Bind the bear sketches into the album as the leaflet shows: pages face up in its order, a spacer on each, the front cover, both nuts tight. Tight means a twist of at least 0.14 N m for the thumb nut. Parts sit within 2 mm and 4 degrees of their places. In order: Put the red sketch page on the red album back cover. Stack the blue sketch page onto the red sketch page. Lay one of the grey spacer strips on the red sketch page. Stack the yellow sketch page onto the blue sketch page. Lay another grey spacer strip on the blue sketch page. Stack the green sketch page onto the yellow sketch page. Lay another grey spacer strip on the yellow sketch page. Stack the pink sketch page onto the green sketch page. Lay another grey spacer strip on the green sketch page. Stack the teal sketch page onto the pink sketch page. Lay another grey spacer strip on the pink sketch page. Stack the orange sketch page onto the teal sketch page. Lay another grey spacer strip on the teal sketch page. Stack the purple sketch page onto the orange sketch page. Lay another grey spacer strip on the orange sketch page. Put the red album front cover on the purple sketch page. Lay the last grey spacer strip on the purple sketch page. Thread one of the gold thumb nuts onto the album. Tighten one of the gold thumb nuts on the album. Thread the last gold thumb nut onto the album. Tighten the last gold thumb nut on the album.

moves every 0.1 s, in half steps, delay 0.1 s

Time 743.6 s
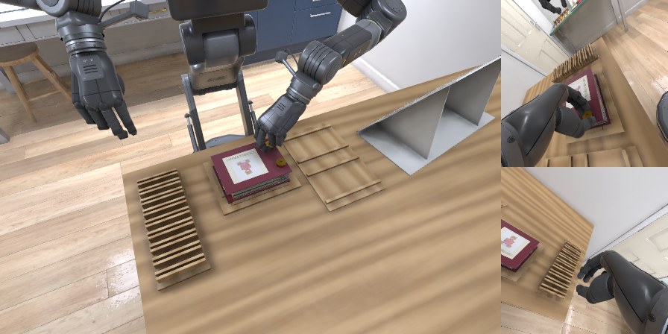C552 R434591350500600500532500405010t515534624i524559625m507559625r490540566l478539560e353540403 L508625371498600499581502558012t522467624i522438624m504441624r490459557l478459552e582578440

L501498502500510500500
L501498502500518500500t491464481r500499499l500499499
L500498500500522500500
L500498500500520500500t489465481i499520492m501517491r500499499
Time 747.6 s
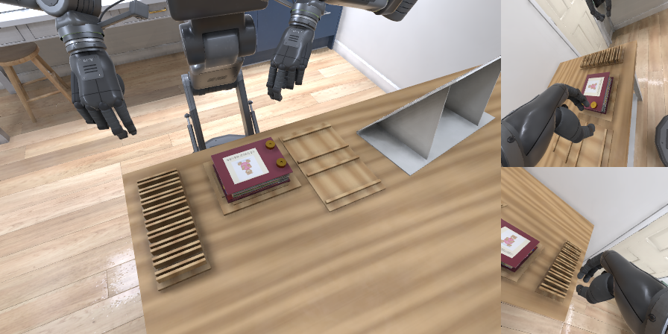C552 R434591350500600500532500405010t515534624i524559625m507559625r490540566l478539560e352540403 L514598389499600497544503590036t515479624i524428625m507428625r490460566l478461559e593568449

L492502495498494501500t500503500i500497500m500497500
L484504489496490500500t500509500i500491500m500491500
L476506484493486500500t500514500i500486500m500486500
L470508479490482499500t500517500i500484500m500484500
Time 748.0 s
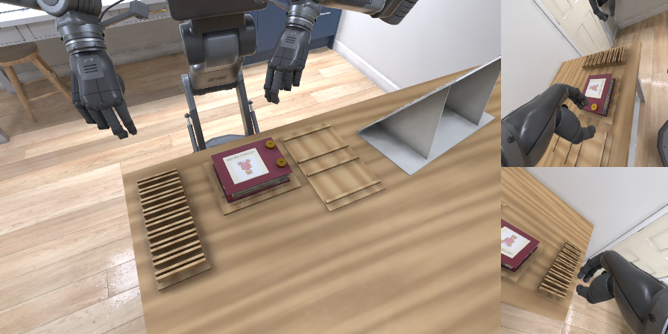C552 R434591350500600500532500405010t515534624i524559625m507559625r490540566l478539560e353540403 L511599387499600494537506593053t515487624i524419625m507419625r490460566l478461559e590570445

L462512474487478501500t500517500i500483500m500483500
L457512468484474501500t500517500i500485500m500483500
L454514465483470499500t500514499i500487499m500486500
L452514464483470499500
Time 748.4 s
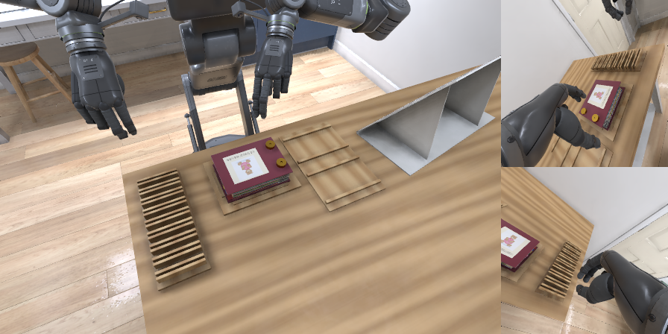C552 R434591350500600500532500405010t515534624i524559625m507559625r490540566l478539560e353540403 L502602379501599484519516597096t515509624i524397625m507397626r490460566l478461559e579578436

L452514464484470501500i500497499e429528455
L452514464482470502500e426526457
L452514464481470500500e421526460
L450516465483470499500
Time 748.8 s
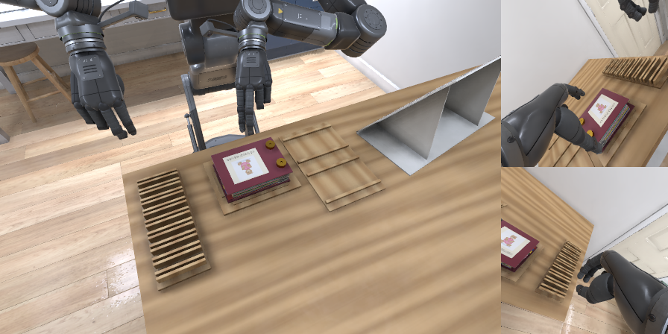C552 R434591350500600500532500405010t515534624i524559625m507559625r490540566l478539560e353540402 L491605371505596472498528596096t515512623i524394624m507394626r490460566l478461559e563584427

L451514462483470499500
L452516464481470500500
L453516466481472500500
L457516468484474501500
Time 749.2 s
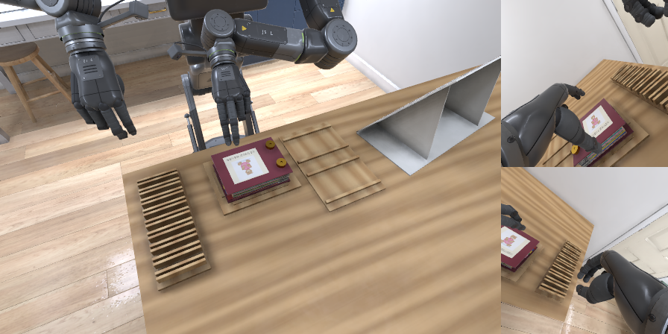C552 R434591350500600500532500405010t515534624i524559625m507559625r490540566l478539560e353540402 L480608363513592462477540589096t515512623i524394624m507394626r490460566l478461559e545589422

L465522475488478500500e433506487
L474528481490484499500
L485532488493490500500
L492532495
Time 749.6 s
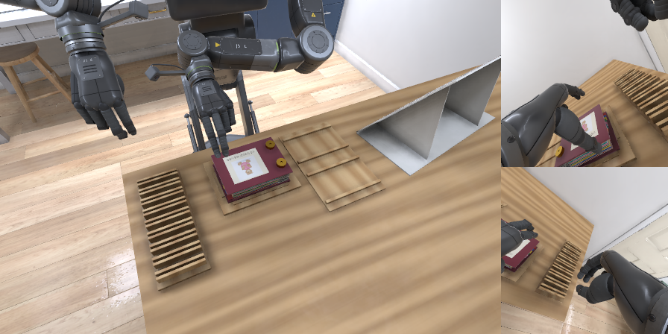C552 R434591350500600500532500405010t515534624i524559625m507559625r490540566l478539560e353540402 L474614358518589458466546582096t515512623i524394624m507394626r490460566l478461559e534590421

L497530499498498501500
L500528500
L501526502
L501522502
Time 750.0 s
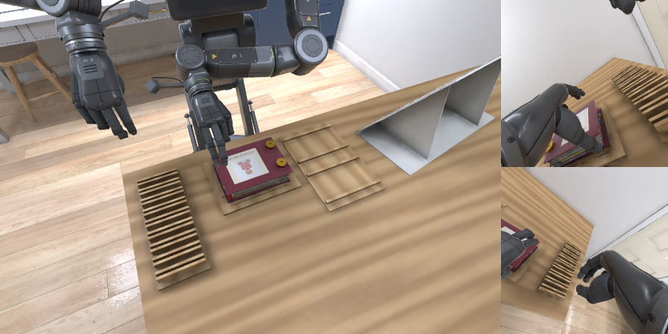C552 R434591350500600500532500405010t515534624i524559625m507559625r490540566l478539560e353540402 L474621357518589457465546581096t515512623i524394624m507394626r490460566l478461559e532593423

L501514502
hold
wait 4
L503496501
hold
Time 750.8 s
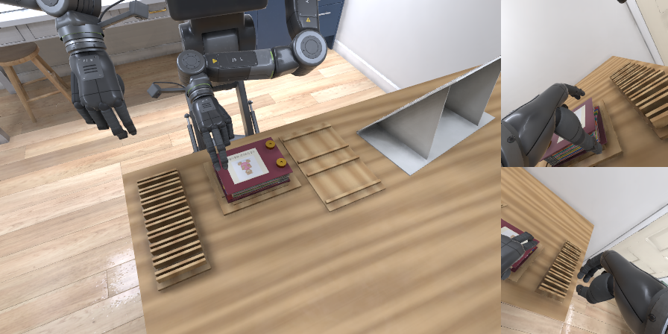C552 R434591350500600500532500405010t515534624i524559625m507559625r490540566l478539560e353540402 L474623357518589457465546582096t515512623i524394624m507394626r490460566l478461559e532594423

hold
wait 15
L503508498
L504520495e497500499
L505526492
